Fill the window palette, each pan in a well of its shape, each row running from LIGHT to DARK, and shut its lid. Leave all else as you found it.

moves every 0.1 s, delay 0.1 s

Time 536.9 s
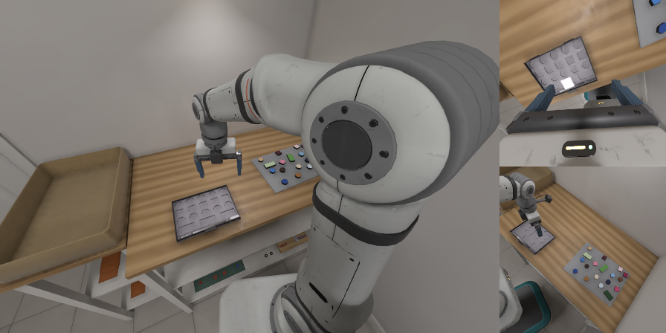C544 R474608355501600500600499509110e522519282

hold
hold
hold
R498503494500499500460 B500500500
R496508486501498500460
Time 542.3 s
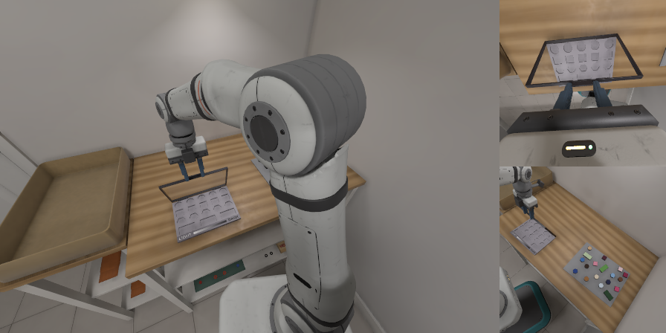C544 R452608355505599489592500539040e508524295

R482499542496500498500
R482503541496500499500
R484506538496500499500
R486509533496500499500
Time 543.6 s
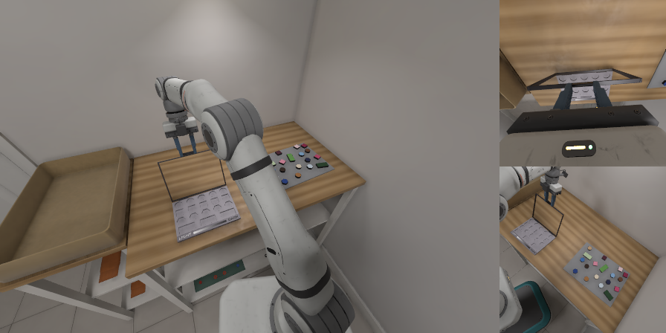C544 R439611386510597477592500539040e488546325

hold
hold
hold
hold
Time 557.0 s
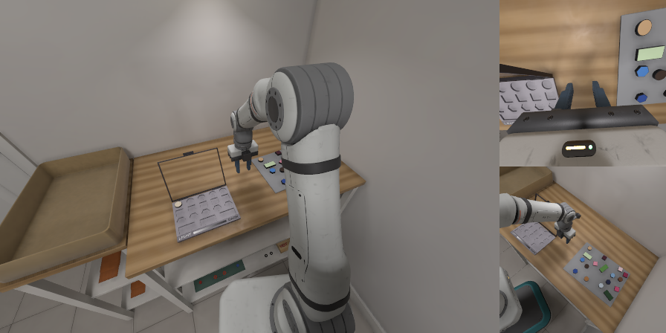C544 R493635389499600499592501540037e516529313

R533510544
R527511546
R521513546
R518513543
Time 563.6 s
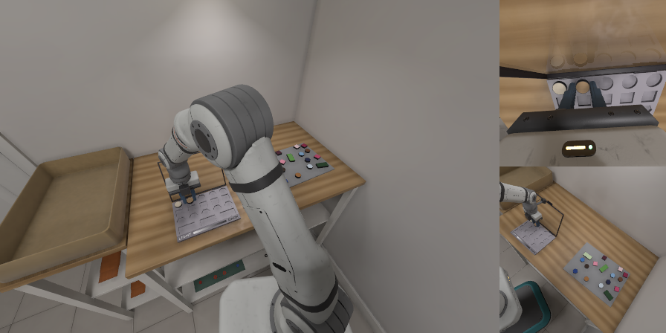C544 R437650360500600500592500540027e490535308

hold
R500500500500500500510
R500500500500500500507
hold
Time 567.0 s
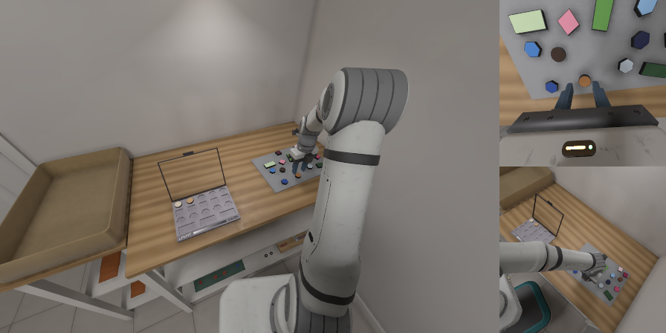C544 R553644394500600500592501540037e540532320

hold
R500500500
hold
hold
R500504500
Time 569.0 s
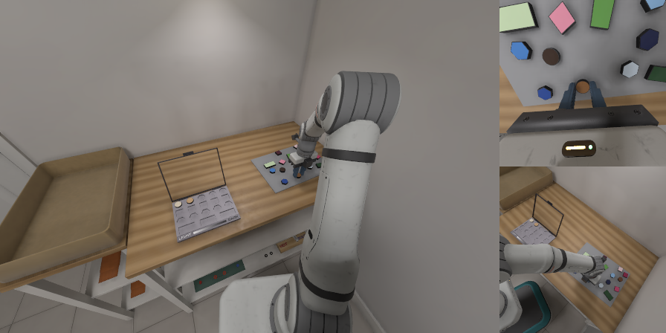C544 R553650394500600500592500540027e541534323

hold
R500493500
R499485500
R491477498
R481474495
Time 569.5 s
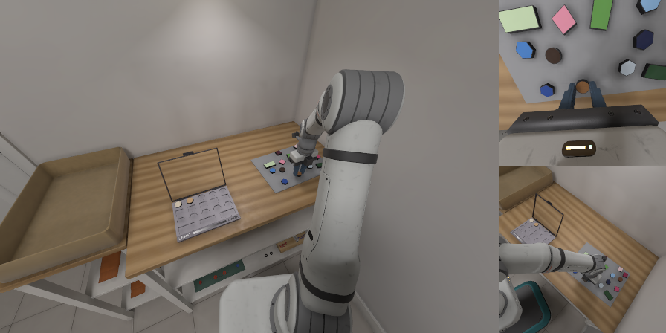C544 R553646394500600500592500540027e540533321

R466478490
R455484486
R448492485
R446496485
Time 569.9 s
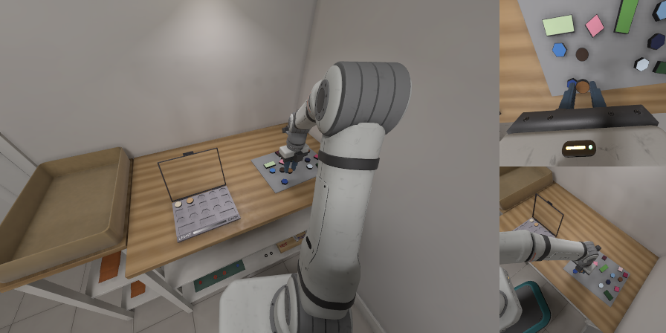C544 R539638390501600500592499540027e535528314

R446499485
R446500484
R446501484
R446501484
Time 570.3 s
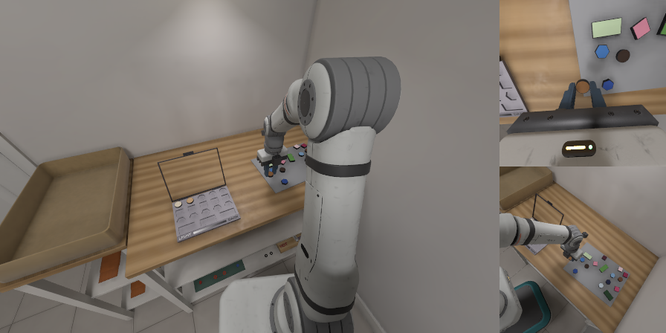C544 R517638384501600500592499540027e527526309

R446500484
R446500484
R446501485
R446501485
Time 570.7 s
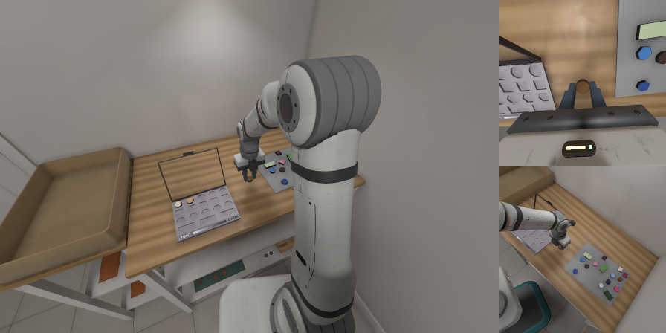C544 R495638377501600500592499540027e519525306

R446501485499500501500
R446501484
R446502484
R447503485
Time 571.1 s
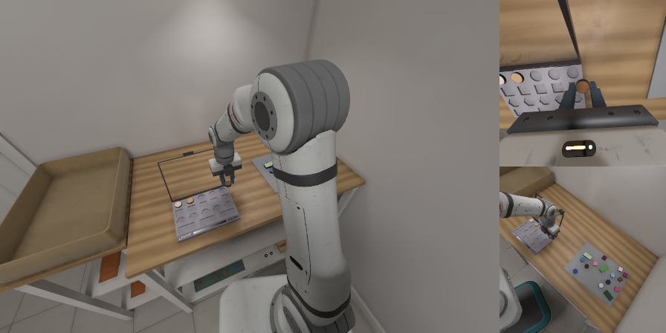C544 R473639371501600500592499540027e511526305

R450505486
R455508487
R464512490
R475515493
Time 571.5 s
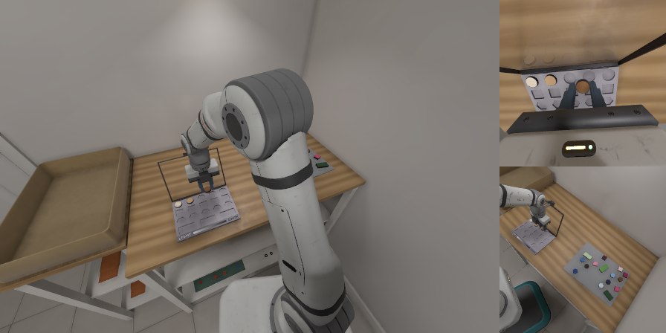C544 R453641366501600500592499540027e502529306

R486513496
R494510498
R498505499
hold
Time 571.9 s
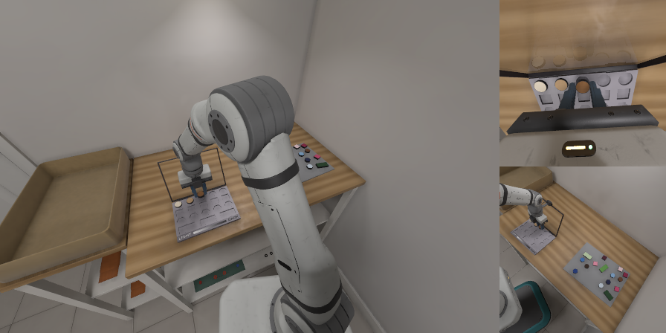C544 R448646364500600500592500540027e497532308

hold
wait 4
R501502500
R501505500
R500506500
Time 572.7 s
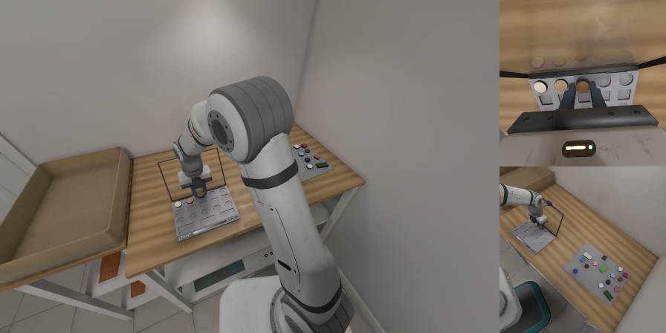C544 R448647364500600500592500540027e496532308

R500505500
R500504500
R500504500
R500504500
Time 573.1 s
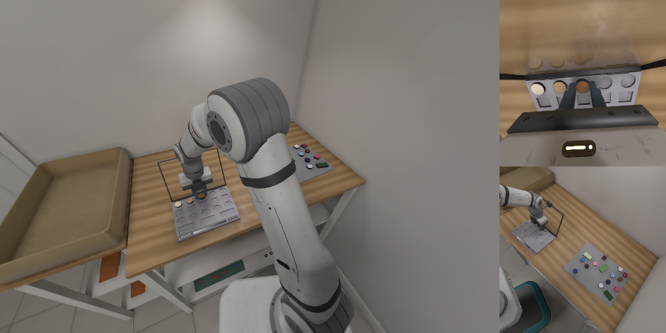C544 R448649364500600500592500540027e496533309

R500504500
hold
hold
hold
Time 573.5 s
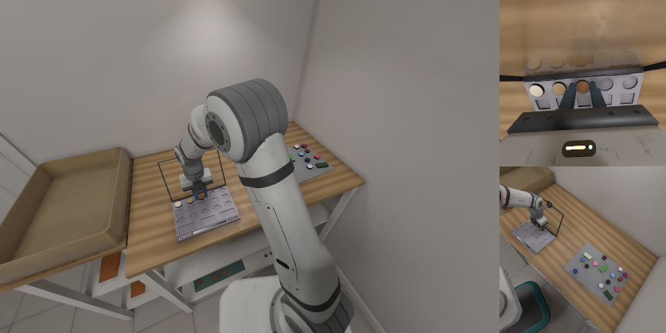C544 R448650364500600500592500540027e495533310

R500500500500500500510
R500500500500500500507
hold
hold
hold
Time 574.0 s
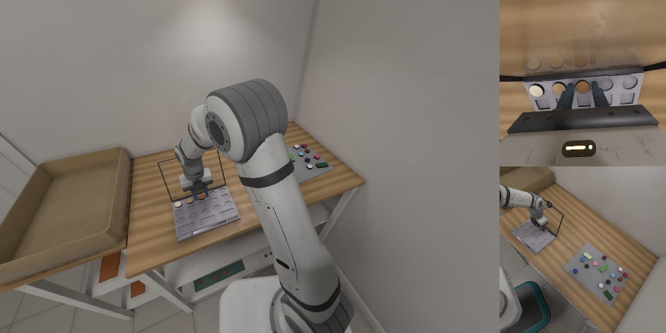C544 R448650364500600500592500540034e495533310

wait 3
R501492500
R504484501
R516479507
R531480514500500500503
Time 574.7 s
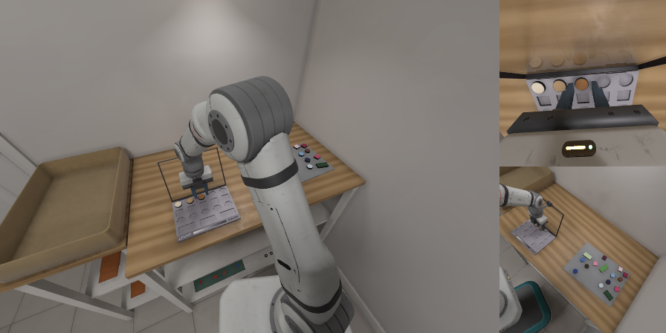C544 R449646365500600500592500540034e497532309

R544483520
R551487523
R553491525
R554494526
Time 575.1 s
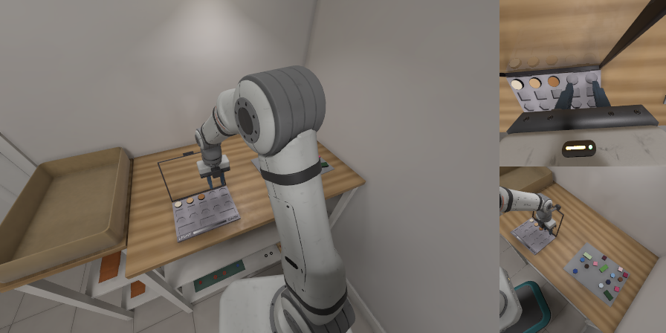C544 R467640373500600500592501540037e506529308

R553495528
R553497529
R552498530
R552499531
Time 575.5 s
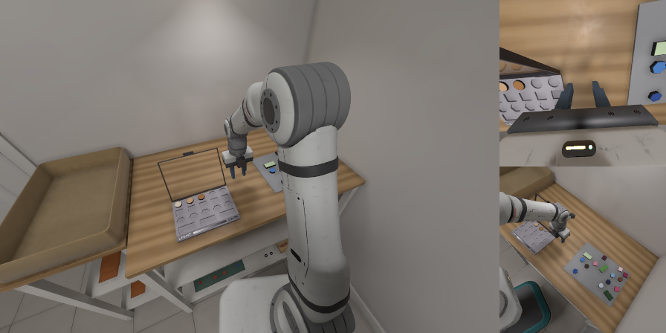C544 R489638384499600499592501540037e514528311

R551499532501500499500
R551501532
R550501532
R551501532
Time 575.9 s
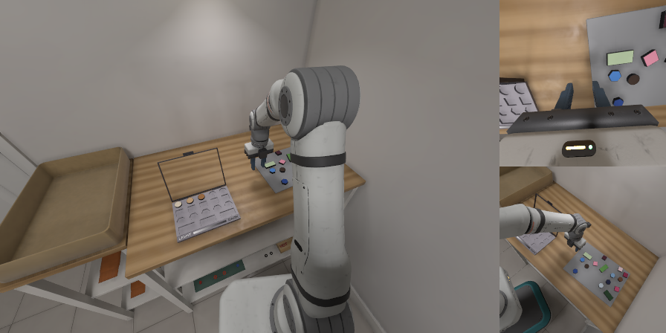C544 R509638397500600500592500540037e522530318

R550501533
R550502533
R550502533
R550502533
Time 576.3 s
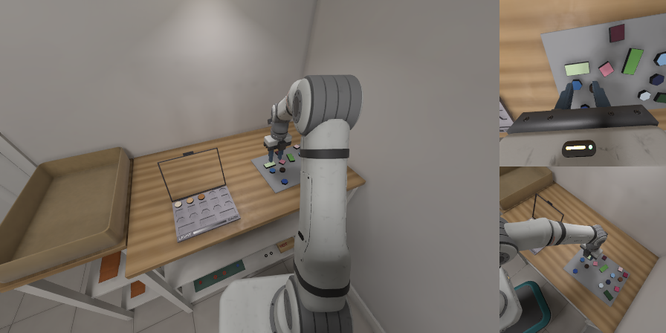C544 R530639410500600499592500540037e529536327

R550502533
R550502533
R550503533
R549504532
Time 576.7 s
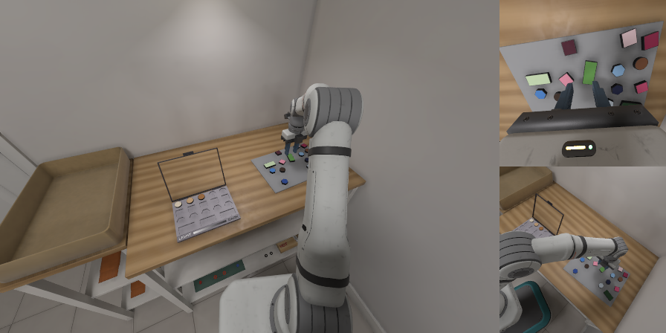C544 R550639423500600499592501540037e538544337

R547506531
R544507530
R537509525
R529511519
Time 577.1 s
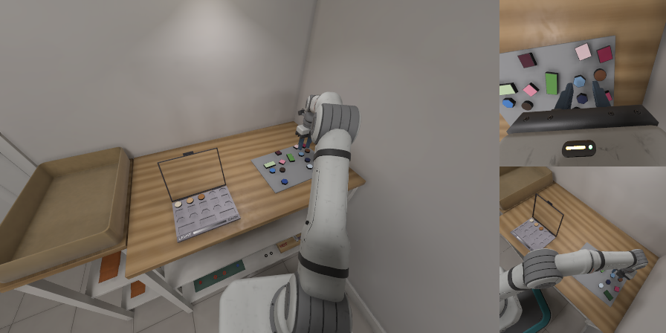C544 R569642436500600499592501540037e548557347

R517510512
R509509507
R503505502
hold
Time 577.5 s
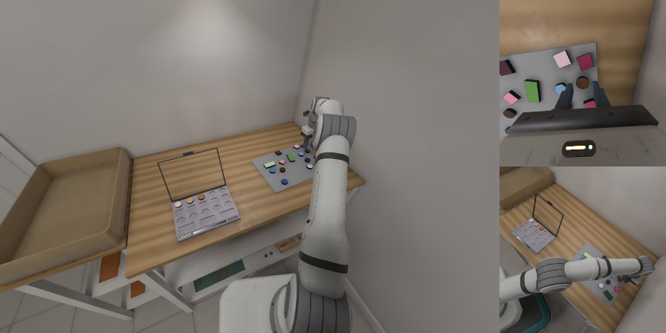C544 R576646440500600499592500539037e553567353

hold
hold
hold
R499504500
R499508499
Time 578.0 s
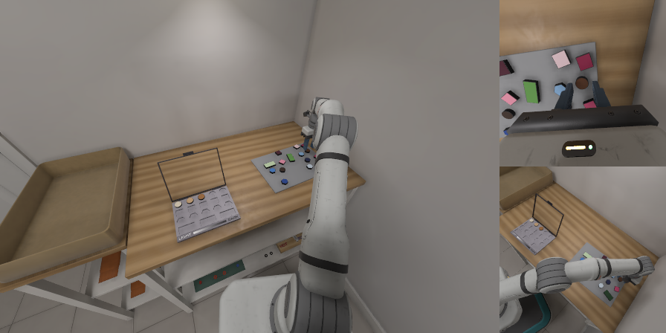C544 R576646440500600500592500539037e553567353

R499509499
R500507500
R500505500
hold
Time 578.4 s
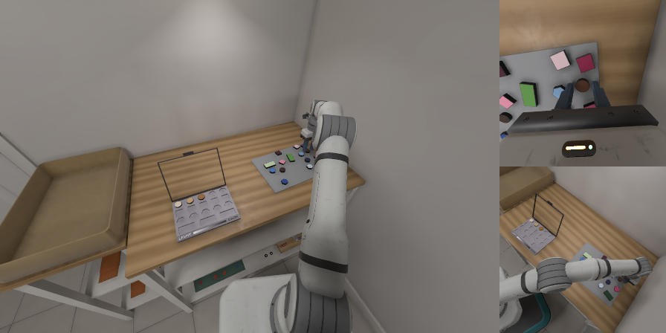C544 R576649440500600500592500539037e553567353

hold
R500500500501500500487
hold
hold
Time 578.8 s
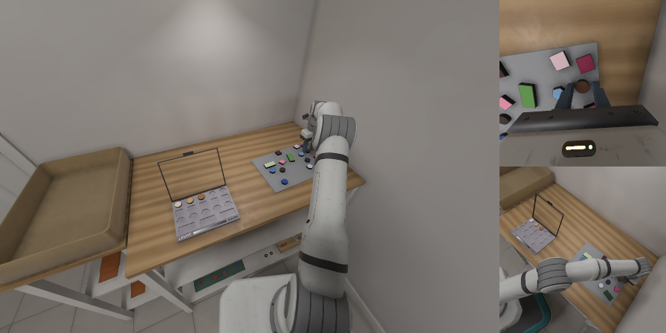C544 R575650440500600500592500540034e553568353

hold
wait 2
R500492499500500500496
R498485498
R490479494
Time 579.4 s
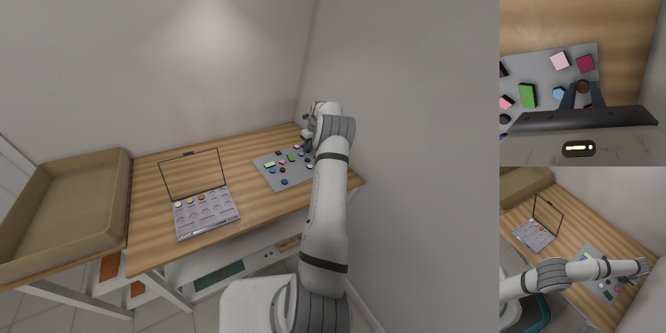C544 R575649440500600500592500539027e553567353

R480480488
R467485479
R458492472
R453496469
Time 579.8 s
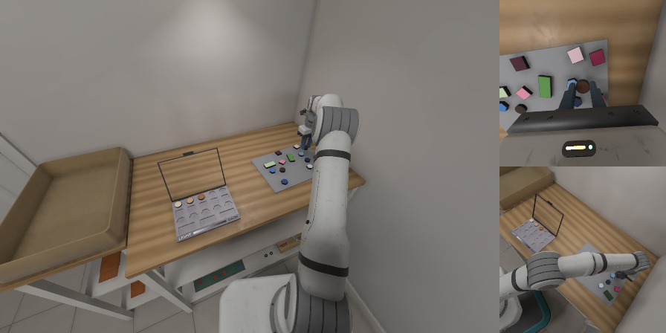C544 R568642435500600501592499539027e548558348

R453498469
R453498469499500501500
R453498468
R453498468
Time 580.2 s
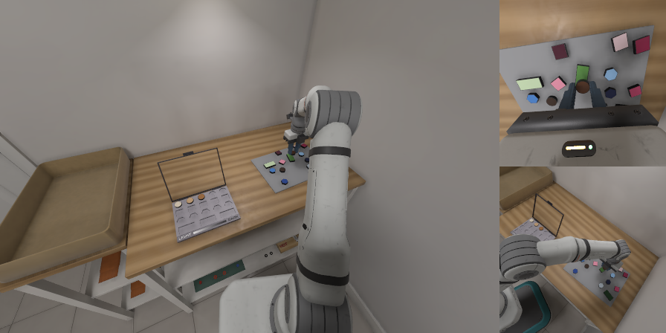C544 R549641423500600501592500540027e539545338

R453498468
R453498468
R453498468
R453498468
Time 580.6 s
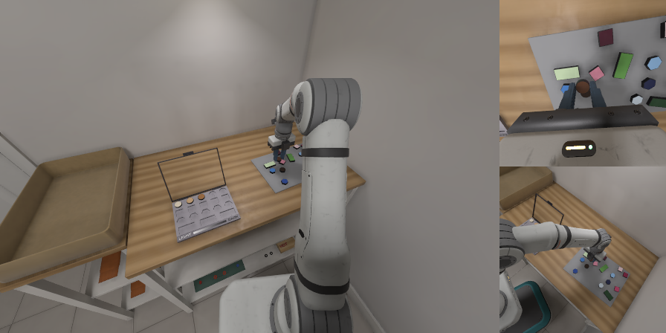C544 R530640410500600500592500540027e530537328

R453498468
R454498469
R453498469
R453499469
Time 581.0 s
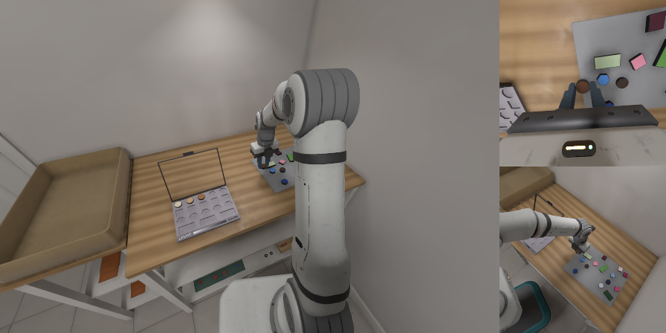C544 R511640397500600501592500540027e523531319

R452499469
R452500470
R452501470
R451502471
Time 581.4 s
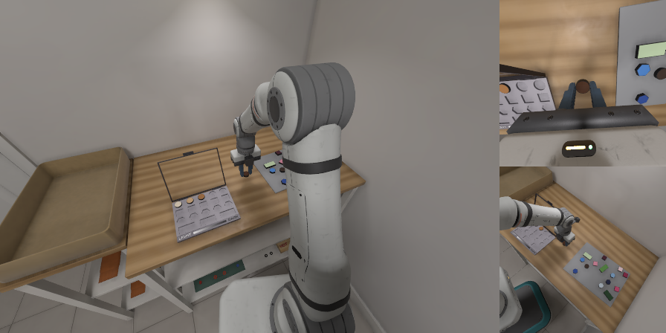C544 R491639385500600501592499540027e516528312

R451503473
R453506477499500500500
R456509480
R463510485
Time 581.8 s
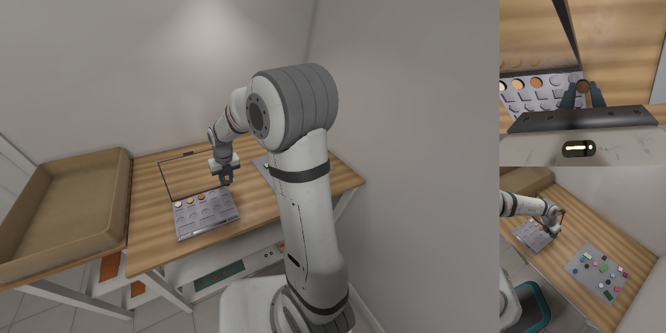C544 R472641374501600501592499540027e508528308

R472510488
R483509493
R491508497
R497505499
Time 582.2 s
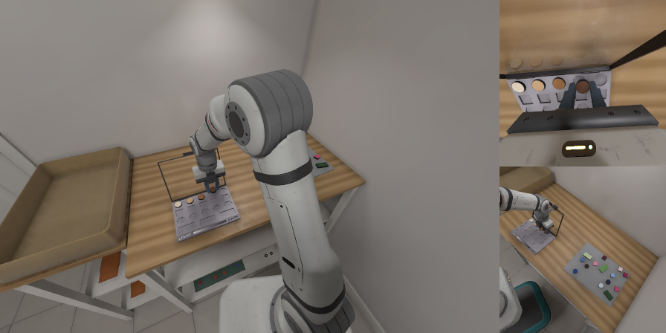C544 R459645369501600500592499540027e502530309

hold
hold
R500499500
hold
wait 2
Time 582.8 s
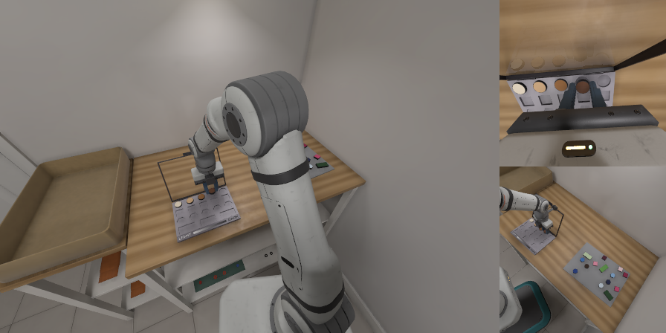C544 R459646369500600500592500540027e501531309

R500503499
R499505499
R499506499
R500505500
R501504500
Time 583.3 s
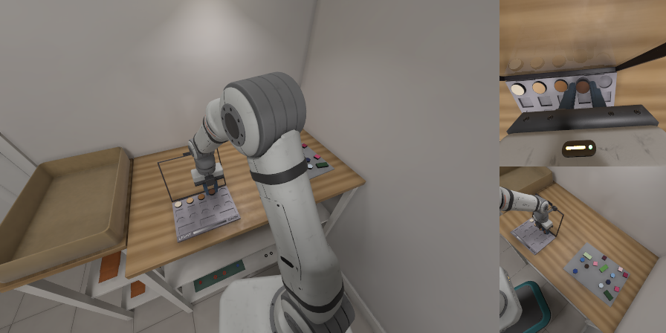C544 R458648368500600500592500540027e501531310

R501504500
R500504500
R500503500
R500502500
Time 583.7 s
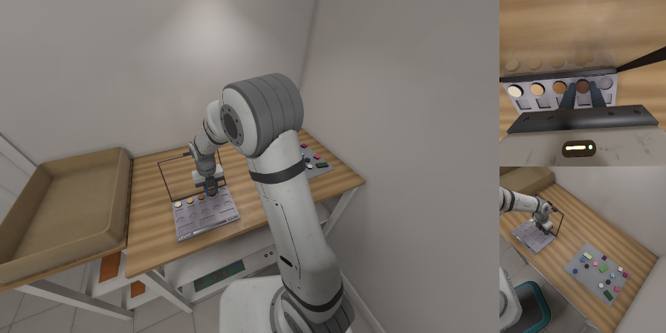C544 R458650369500600500592500540027e500532311

hold
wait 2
R500500500500500500510
R500500500500500500507
hold
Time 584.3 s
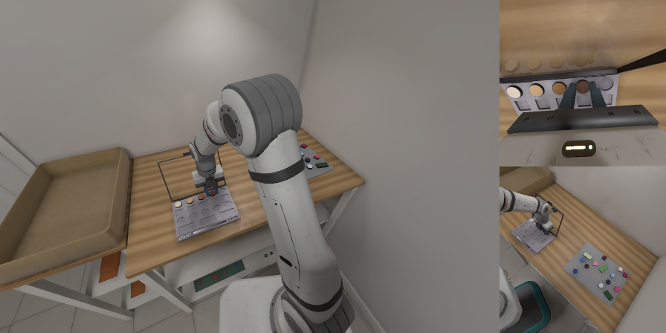C544 R458650369500600500592500540027e500532311

hold
hold
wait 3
R500492500
R503484501
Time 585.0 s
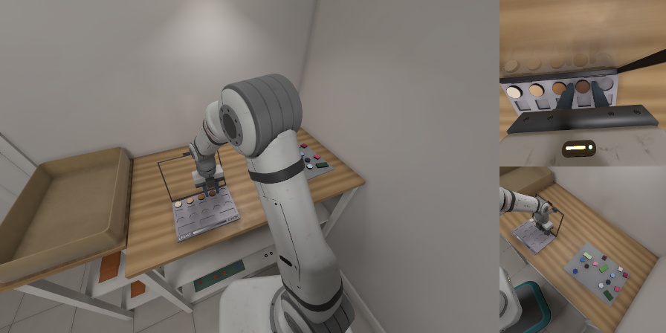C544 R458650369500600500592500540034e500532311

R514476506500499500500
R527475512500498500503
R541480518500497500500
R549487522500496500500
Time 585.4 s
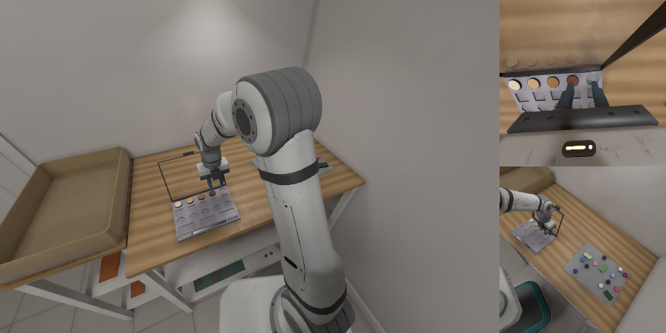C544 R466641372500600500591500541034e505529308

R554494525500495500500
R555498525500494500500
R555500525500493499500
R555500525501493499500
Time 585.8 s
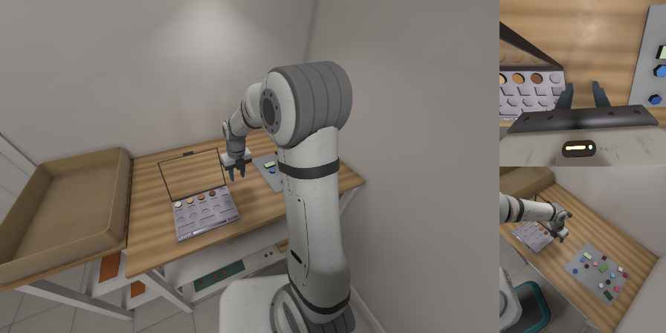C544 R487639381499600500588501548037e514527310

R555500525501494499500
R555499525500494500500
R555500525500494499500
R555501525500494499500
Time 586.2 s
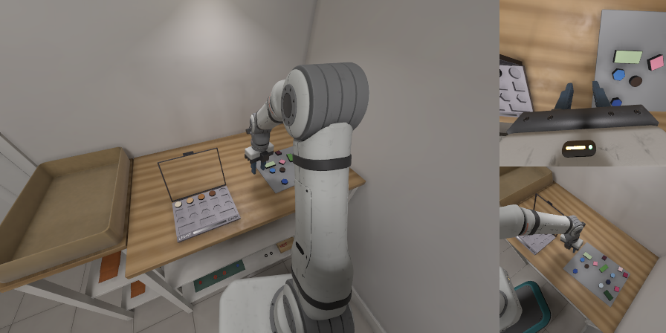C544 R510639391499600500583501556037e522529314

R553504523501495499500
R549507522501496500500
R540511518
R529514514500498499500
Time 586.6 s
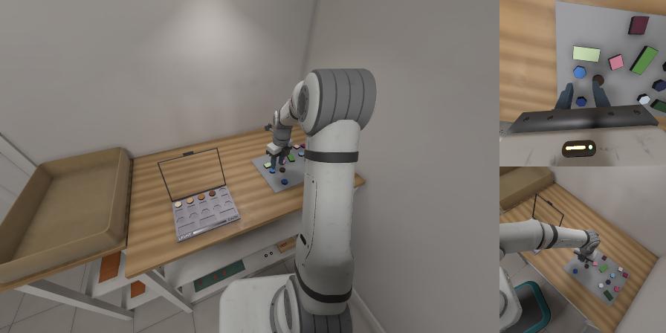C544 R530641401499600500579501561037e530532321

R516514508
R507512503
R502506501
hold
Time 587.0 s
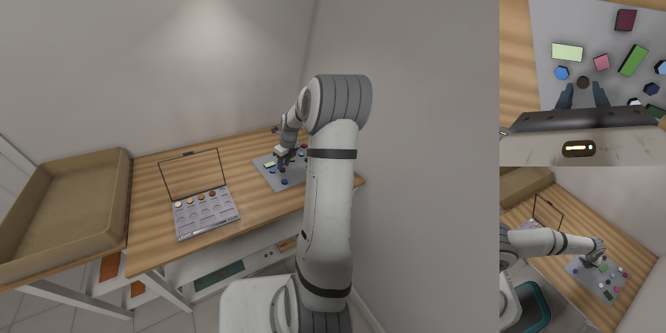C544 R537646403500600500578500562037e533535326

hold
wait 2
R500504500
R501508500
R501510500
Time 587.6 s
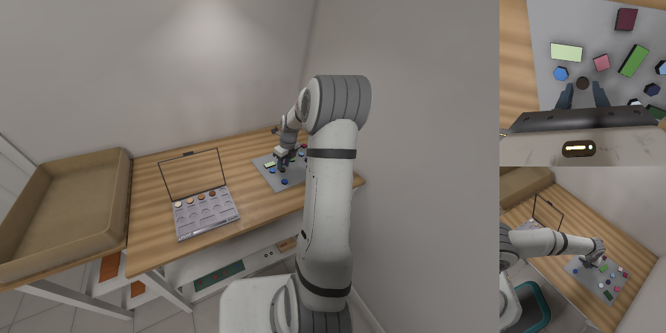C544 R537647404500600500578500562037e533536327

R500508500
hold
R500502500
hold
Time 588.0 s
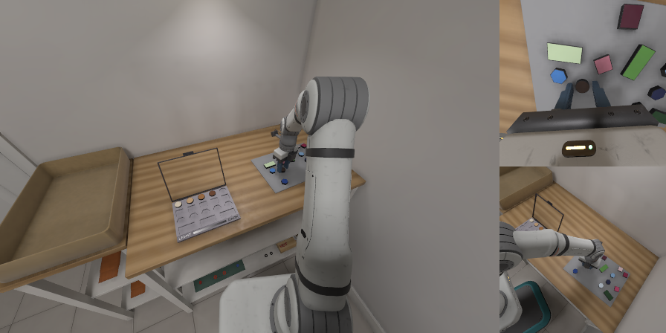C544 R537650404500600500578500562037e533537328

R500500500500500500487
hold
hold
hold
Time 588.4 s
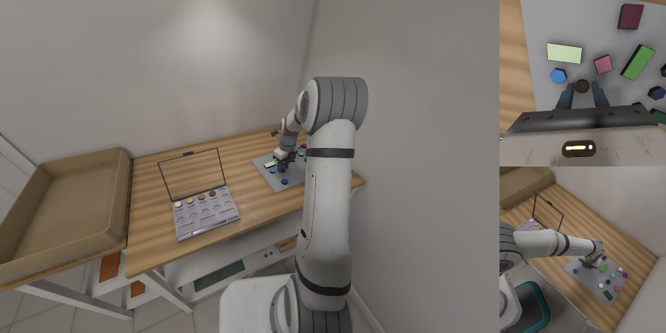C544 R537650404500600500578500562031e533537329

hold
hold
R500500500500500500496
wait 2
R500494499
R499486499
R492477496500501500500
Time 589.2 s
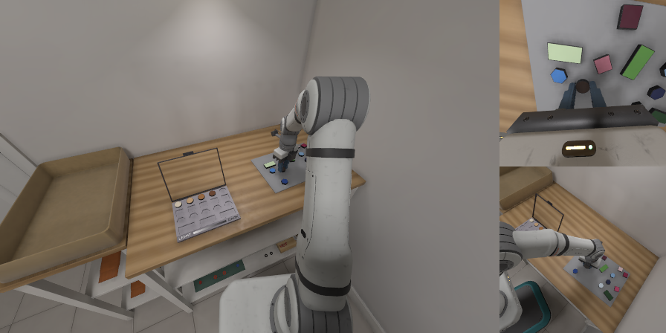C544 R537649403500600500578500562027e533537328

R483473493500502500500
R469477486500503500500
R458485481500504500500
R451493477500505500500
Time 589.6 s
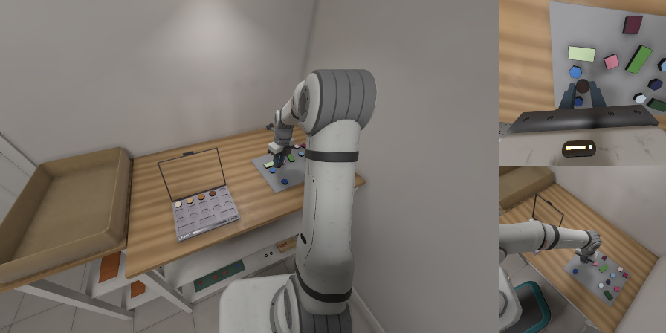C544 R528639400500600500580500560027e530532322

R450496477499506501500
R450499477499507501500
R449500477500507501500
R449501477500507501500
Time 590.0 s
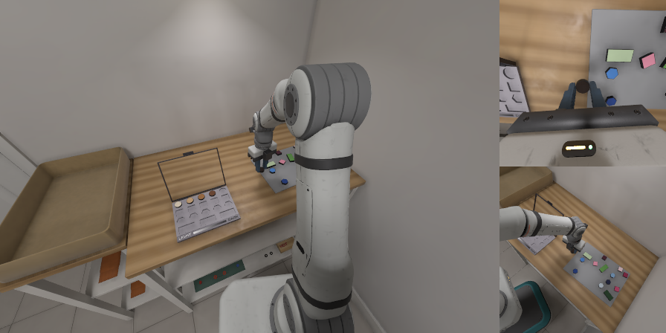C544 R508638390501600500585500552027e523529315

R450500477500506501500
R450502477499506500500
R450503477499506500500
R453506479499505501500
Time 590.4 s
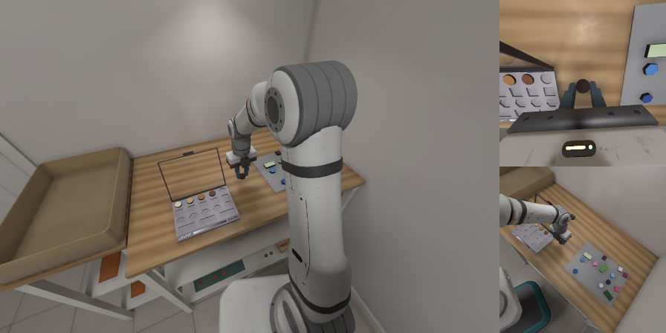C544 R487638381501600500589499545027e516527310

R458509481500504501500
R467513485
R476514489
R487513494500501501500
